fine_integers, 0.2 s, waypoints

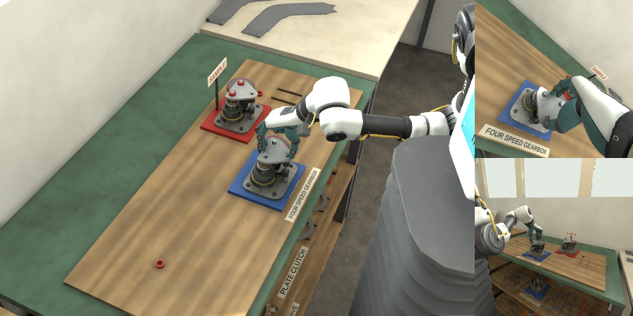R 343 -333 137, 2 -1 -100, 90 -44 2, 58, tips 13 11 125, 23 82 126, 6 85 126, -10 42 57, -22 41 51. Camera 420 648 1074, 2 -71 -70, -100 -3 1
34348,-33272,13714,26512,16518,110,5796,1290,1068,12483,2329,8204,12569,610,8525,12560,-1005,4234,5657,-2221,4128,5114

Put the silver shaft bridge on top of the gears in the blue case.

34391,-33272,13644,26512,16511,122,5760,1491,568,12583,2329,9204,12669,610,9225,12560,-1005,4134,6057,-2121,3928,5714
